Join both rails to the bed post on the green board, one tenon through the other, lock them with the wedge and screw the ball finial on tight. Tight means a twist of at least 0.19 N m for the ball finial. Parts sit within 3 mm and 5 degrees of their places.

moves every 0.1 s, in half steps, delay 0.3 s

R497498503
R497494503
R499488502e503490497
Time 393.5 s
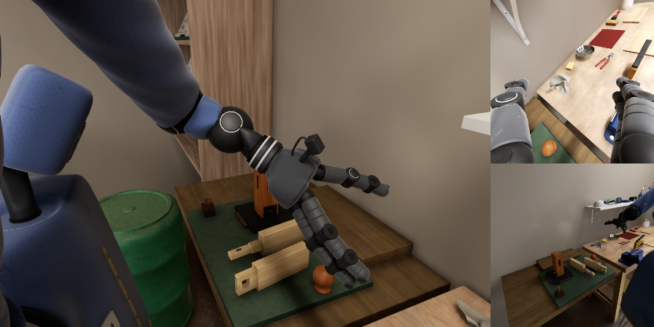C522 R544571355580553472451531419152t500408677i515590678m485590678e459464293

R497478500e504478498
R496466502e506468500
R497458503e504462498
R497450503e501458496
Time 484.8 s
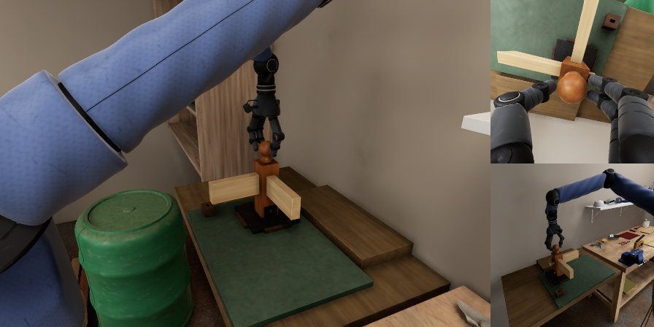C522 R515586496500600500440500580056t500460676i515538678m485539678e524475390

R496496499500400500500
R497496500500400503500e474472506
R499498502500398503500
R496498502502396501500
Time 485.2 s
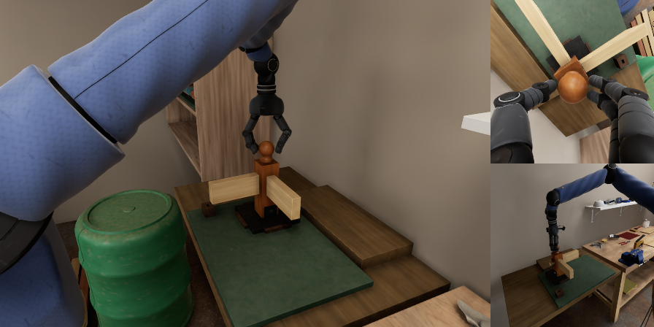C522 R515586496500600499401501516056t500460676i515538678m485539678e519468390

R496498502500396500500e465470510
R497496500500396500500
R496496499500396500500e461468511
R497498497500396503500
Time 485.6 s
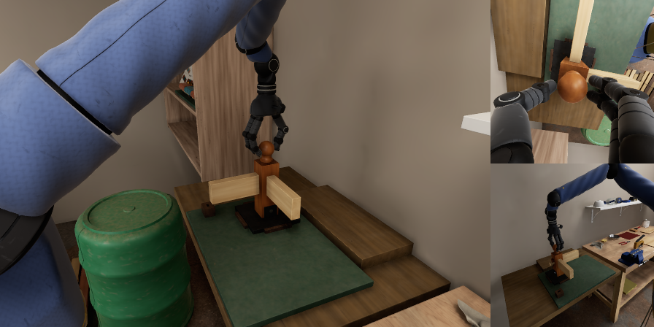C522 R514586496500600499413500451056t500460676i515538678m485539678e513461391

R496498499500394503500
R497498500502394501500e457474513
R497496500502396501500
R496496499500398500500
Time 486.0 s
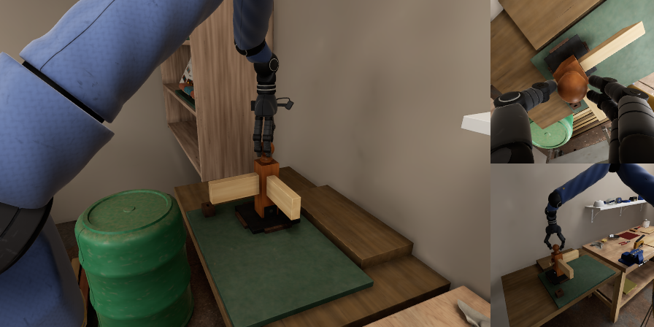C522 R514586496500600499483499401056t500460676i515538678m485539678e504453393

R496496499500402500500
R496498499500406503500e477492512
R496496499500412503500e495500506
R498498499500422503500t500504500i500496500m500496500e510508503
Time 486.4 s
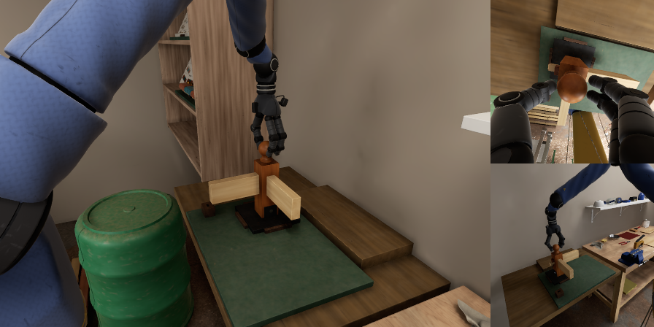C522 R514586496501600499558499418056t500460676i515539678m485539678e494447395

R498498499500438500500e521516500
R497498500500458500500t500504500m500496500e525518498
R496498499500480500500t500499500i500496500m500496500
Ri500496500m500496500
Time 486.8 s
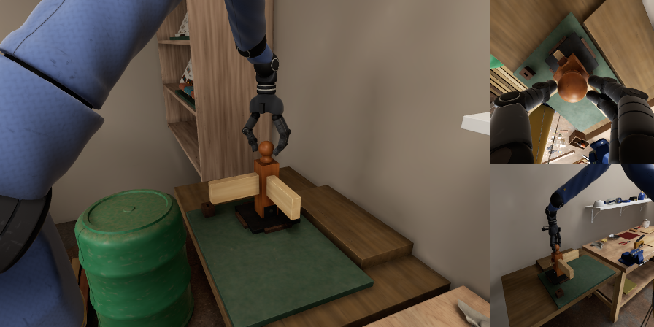C522 R514586496500600499595500468053t500462676i515537678m485537678e491445396

Rt500504500i500498500m500498500
R497496500t500513497i500493498m500493498
Rt500522494i500486496m500487496
R497496500500508500500t500522493i500483496m500485496e516514503
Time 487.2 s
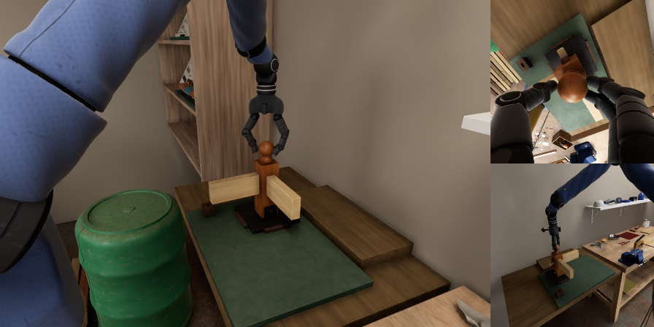C522 R514586496500600500598500481049t500462676i515533678m485533678e493446395

R497496500500524500500t500523493i500482496m500485496e530522499
R499496502501544498500t500521494i500483496
R499496502500566497500t500520494i500484496m500486497
R497496503500586497500i500485496m500488497
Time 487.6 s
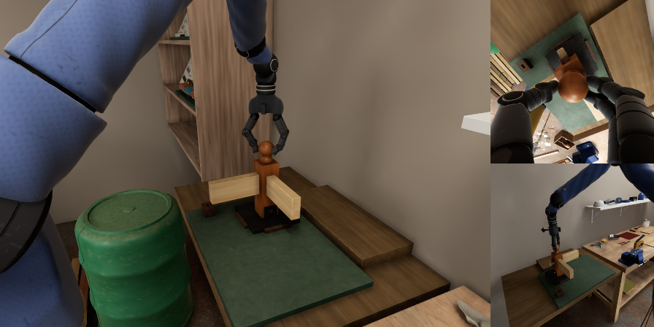C522 R514586496500600499597500476043t500466676i515532677m485531677e495447395

R497496503501600498500t500519495i500486497
R499496502501606498500t500518495m500489497
R499496502498608499500t500517496i500487497
R499496502498608499500t500517496m500490498e534540503
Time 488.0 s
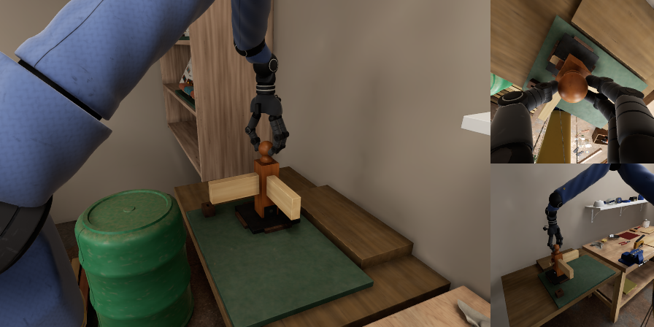C522 R514586496500600500572500430043t500466676i515532678m485531677e502451393

R499496502500606497500t500516496i500488497
R498496499500604497500t500515496m500491498
R498496499500604497500t500514496i500489497
R498496499498604499500t500513496m500492498e527538505
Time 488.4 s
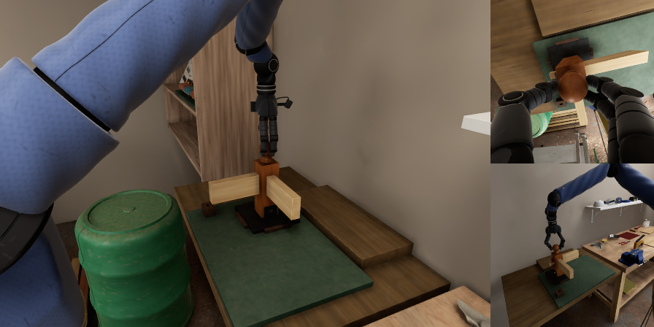C522 R514586497500600500500500400043t500466676i515532678m485531678e511459391

R498496499498604499500t500513497i500490497
R497496497500604497500t500512497
R497496497500604497500e524536502
R497496497501602498500
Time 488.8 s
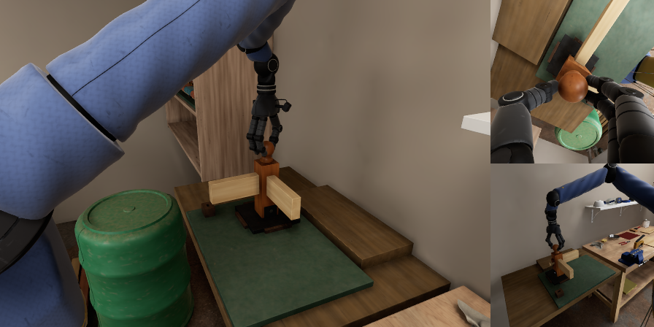C522 R514586497500600500430500429044t500466676i515533678m485531678e518467390

R496496499498602499500
R494496498498600499500e515534507
R494496498498598499500
R494496498500598500500
